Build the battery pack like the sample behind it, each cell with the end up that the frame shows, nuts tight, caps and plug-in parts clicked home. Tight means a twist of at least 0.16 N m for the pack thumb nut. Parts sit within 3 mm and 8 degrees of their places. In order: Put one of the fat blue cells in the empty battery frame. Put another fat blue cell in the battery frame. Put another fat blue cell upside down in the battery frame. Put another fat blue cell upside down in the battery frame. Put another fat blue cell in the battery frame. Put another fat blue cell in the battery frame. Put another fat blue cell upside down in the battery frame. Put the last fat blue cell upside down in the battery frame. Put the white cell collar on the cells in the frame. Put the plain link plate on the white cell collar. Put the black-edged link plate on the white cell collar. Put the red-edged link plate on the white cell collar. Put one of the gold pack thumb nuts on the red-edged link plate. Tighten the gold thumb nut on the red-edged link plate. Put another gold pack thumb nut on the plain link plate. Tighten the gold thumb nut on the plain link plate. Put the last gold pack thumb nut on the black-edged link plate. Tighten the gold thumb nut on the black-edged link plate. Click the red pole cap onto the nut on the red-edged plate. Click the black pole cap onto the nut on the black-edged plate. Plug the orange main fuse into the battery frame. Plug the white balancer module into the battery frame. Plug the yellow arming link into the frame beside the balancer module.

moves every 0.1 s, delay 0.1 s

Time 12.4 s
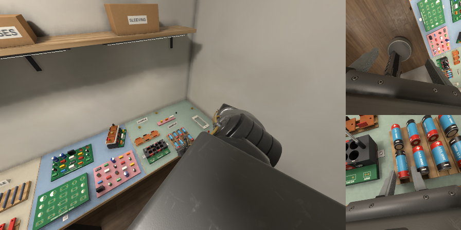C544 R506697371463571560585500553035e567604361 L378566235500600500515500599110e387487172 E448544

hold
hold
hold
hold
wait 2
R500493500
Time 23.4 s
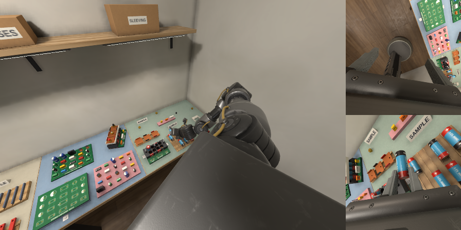C544 R493673386455572552588545514025e572580371 L378566235500600500515500599110e386487172 E448544

R474479480476524523500
R474481480476524522500
R475484480474524521500
R475487480473524520500
R475490480473524519500
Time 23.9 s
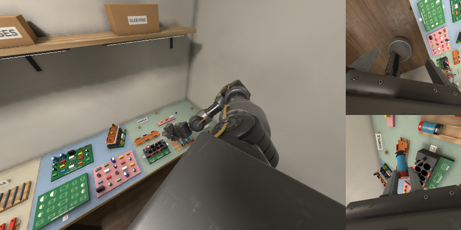C544 R480663376445572542556569454025e570578372 L378566235500600500515500599110e387487172 E448544

R474492480472525518500
R475495480471524517500e483505505
R475497480471524516500
R475500480471524515500
R476501480470523514500
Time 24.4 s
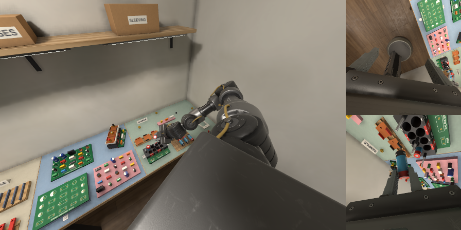C544 R467659366438572531505543410025e563581374 L378566235500600500515500599110e387487172 E448544

R480504483474520512500
R484507487479516509500
R490513492488509505500
R496518496495504503500
R499518499
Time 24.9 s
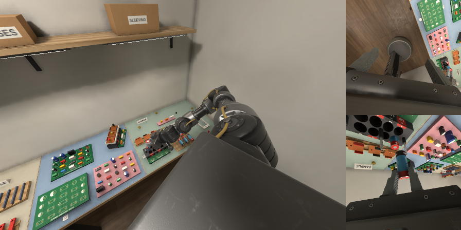C544 R457662358433571522470502405025e556587374 L378566235500600500515500599110e387487172 E448544

R501514500
R501507500500500500500
hold
hold
hold
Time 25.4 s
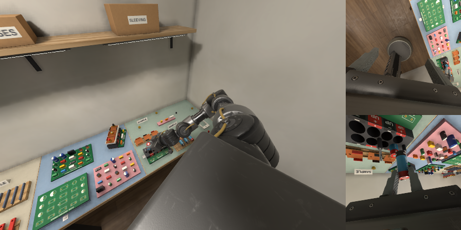C544 R457668357433570522469500405025e556591372 L378566235500600500515500599110e387487172 E448544

hold
R500504500
R500508501
R500515500
R500519500
R500518500e494509497
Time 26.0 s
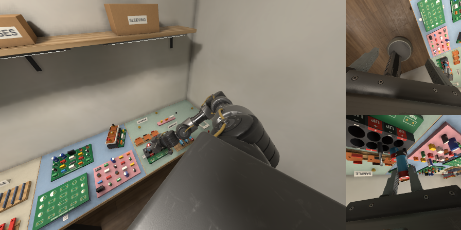C544 R456673358432570522469500405025e555593372 L378566235500600500515500599110e387487172 E448544

R500514500e494506498
R500511500
R501511500
R501514500
R500518499
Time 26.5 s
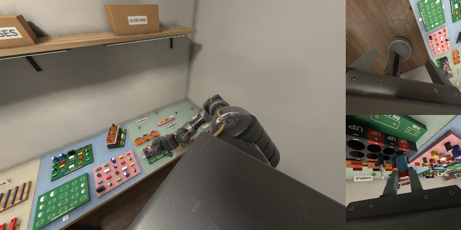C544 R457681358432570522469500405025e553598370 L378566235500600500515500599110e387487172 E448544

R499517500
R500514500
R500508500
hold
hold
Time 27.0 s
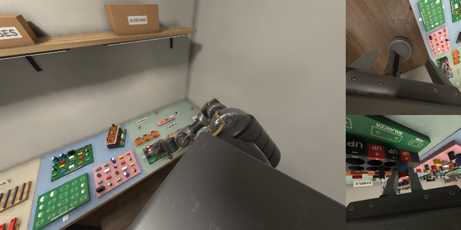C544 R456688358432570522469500405025e551602368 L378566235500600500515500599110e387487172 E448544

hold
R500500500500500500510
R500500500500500500504
hold
hold
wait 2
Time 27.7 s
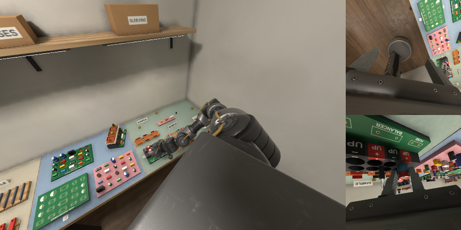C544 R456688358433570522469500405029e551602368 L378566235500600500515500599110e387487172 E448544

R501499500
R500493500
R500485500
R500472500
R501463501502499499500
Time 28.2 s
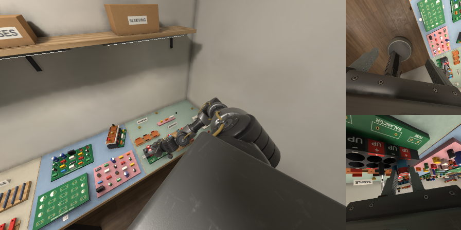C544 R456685358432570522469500405029e552601369 L378566235500600500515500599110e387487172 E448544

R507464505510493496500e509474511
R513471510519485491500e510475509
R517482514525479488500e511480505
R519491516529477486500e511486502
R520496517530476486500
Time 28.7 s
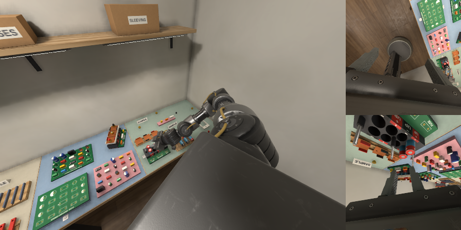C544 R461669362436572527489526404029e557589373 L378566235500600500515500599110e387487172 E448544

R521499517529476485506
R521501517529476483500
R521503517529476482500
R520506516528475482500
R521509517527476480500
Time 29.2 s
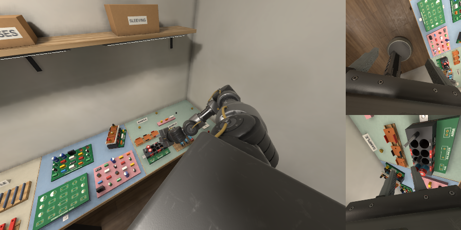C544 R472669370443572539540566436035e563585373 L378566235500600500515500599110e386487172 E448544

R521512517526476479500
R521514516525476478500e500501500
R520516516524476477500e498501501
R520518516523475477500e497503500
R521520516523475476500
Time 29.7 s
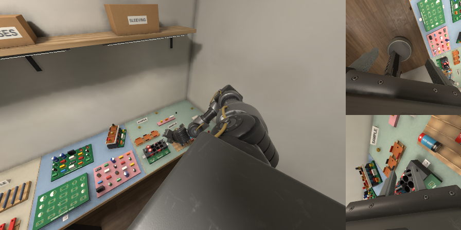C544 R483675379452573549581558495035e564585372 L378566235500600500515500599110e386487172 E448544

R521520516522476475500
R520520515521478476500
R517518513518480479500
R512514510513486484500
R508508506508491490500
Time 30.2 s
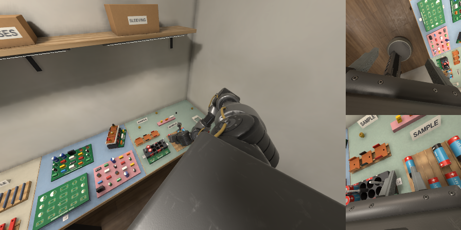C544 R493685387460571558588512546035e562589371 L378566235500600500515500599110e386487172 E448544

R504504502504496495500
hold
hold
R500499500500500500500
R499500500
R499505500
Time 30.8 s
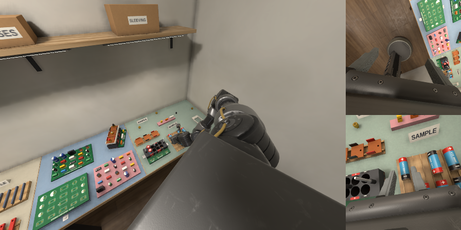C544 R496688389462571560585500553035e561590371 L378566235500600500515500599110e386487172 E448544

R500511500
R500517500
R500519500
R500517500
R500513500
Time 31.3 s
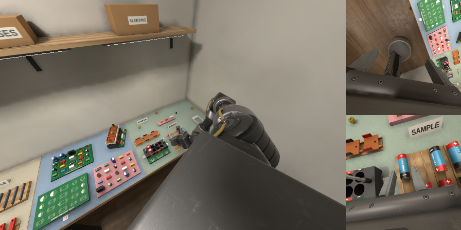C544 R495694389462571560585500553035e559594370 L378566235500600500515500599110e387487172 E448544

Re494504500
R500502499
R500500500
R500500500500500500465
hold
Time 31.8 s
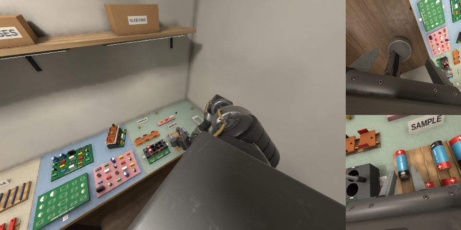C544 R495698389462571560585500553035e556597370 L378566235500600500515500599110e387487172 E448544

R500500500
hold
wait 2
R500494500
R500485499499501500500
R497471498496501503500
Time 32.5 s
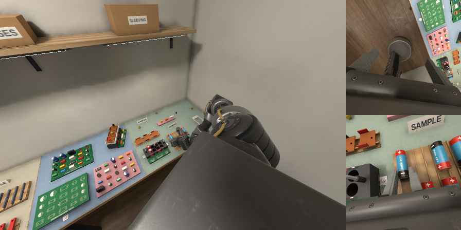C544 R495697389462571560585500553025e557596370 L378566235500600500515500599110e387487172 E448544

R493461496492501507500
R486457491483502514500
R478458485473503521500
R475461482467505522500
R474464482464505520500
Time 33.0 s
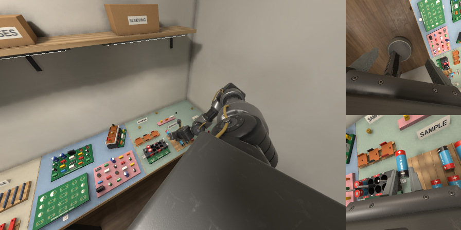C544 R490678385450575544584528547025e568580372 L378566235500600500515500599110e386487172 E448544

R475469481462506515500
R475473481460506510500
R476478481459506503500e489489507
R477482481458505497500
R478487481459506490500
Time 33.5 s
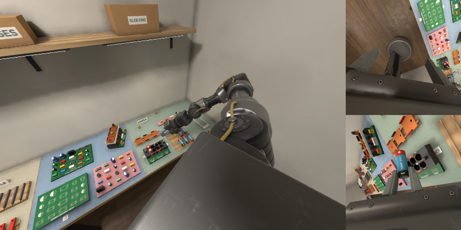C544 R477663375434576498575566503025e571570373 L378566235500600500515500599110e386487172 E448544

R479493481461506485500
R480496482465506479500
R481499482468505476500
R483503484473504477500
R487507487478503480500
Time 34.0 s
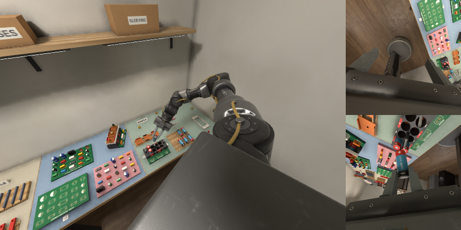C544 R466659366454575453587528459025e550572380 L378566235500600500515500599110e386487172 E448544

R492513492487502487500e462508501
R496518496494501494500
R500518499
R501515500
R501508500
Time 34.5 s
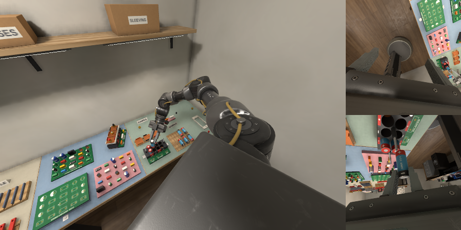C544 R463666362467571438588500453025e532578380 L378566235500600500515500599110e387487172 E448544

hold
hold
hold
R500503500
R501506500
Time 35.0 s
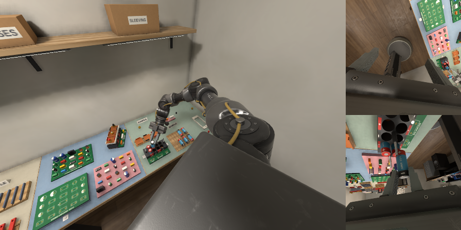C544 R463668362467571438588500453025e532579380 L378566235500600500515500599110e387487172 E448544

R501511500
R500514501
R500516500
R500516500
R500514500
